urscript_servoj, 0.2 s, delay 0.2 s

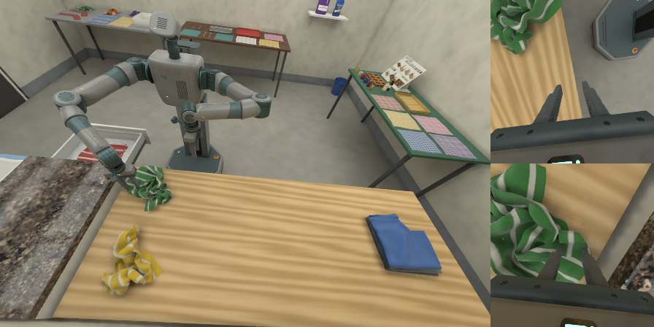R joints 90 23 -107 79 -85 71 -142, 688 -115 819, -1 4 -100, 30 -95 -4, 43. L joints 103 46 -95 119 100 -89 -17, 521 213 992, 0 0 -100, -100 0 0, 47. Torso joints 667. Base. Camera 1176 465 1752, -63 3 -77, -9 99 11
servoj([1.5759, 0.3960, -1.8687, 1.3818, -1.4814, 1.2472, -2.4763]) # right
rq_move(170) # right
servoj([1.7942, 0.8034, -1.6572, 2.0768, 1.7390, -1.5561, -0.3033]) # left
rq_move(162) # left
set_torso([0.667])
set_base([0.000, 0.000, 0.0000])

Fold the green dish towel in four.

servoj([1.5670, 0.3927, -1.8708, 1.3740, -1.4853, 1.2425, -2.4794]) # right
servoj([1.7936, 0.8025, -1.6574, 2.0739, 1.7394, -1.5564, -0.3054]) # left
